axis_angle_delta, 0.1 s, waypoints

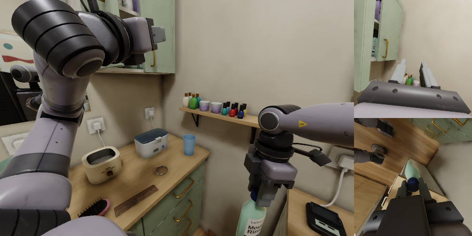R 445 64 186, 0 0 -100, 77 63 0, 30. L 340 344 579, 88 36 31, 38 -92 -2, 38. Head 43 18. Camera 127 63 475, 70 65 -31, 68 -73 0

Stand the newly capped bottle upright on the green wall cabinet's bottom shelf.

right position: 0.0 0.0 0.1; rotation: -0.09 -0.04 1.00 0.6; gripper: 1.0
left position: 5.2 0.0 -2.6; rotation: 0.17 -0.44 -0.88 5.7; gripper: 4.2
head: 0.5 -0.5
